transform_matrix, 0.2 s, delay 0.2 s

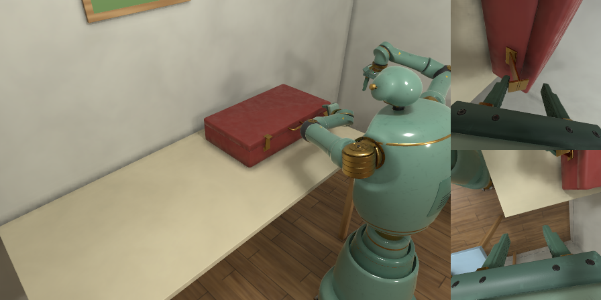R 408 -415 259, 10 0 -100, 100 0 10, 61. L 553 -265 139, 80 -48 -35, 40 -1 92, 59. Base. Camera -330 1157 1037, 63 -52 -57, -65 -76 -4
right matrix: -0.001 0.995 0.097 0.408 1.000 0.001 0.000 -0.415 0.000 0.097 -0.995 0.259; gripper: 0.061
left matrix: 0.442 0.399 0.803 0.553 0.877 -0.007 -0.480 -0.265 -0.186 0.917 -0.353 0.139; gripper: 0.059
base: 0.000 0.000 0.000

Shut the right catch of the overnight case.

right matrix: -0.001 0.995 0.096 0.408 1.000 0.001 0.000 -0.415 0.000 0.096 -0.995 0.259
left matrix: 0.442 0.399 0.803 0.561 0.877 -0.007 -0.480 -0.264 -0.186 0.917 -0.353 0.145; gripper: 0.058
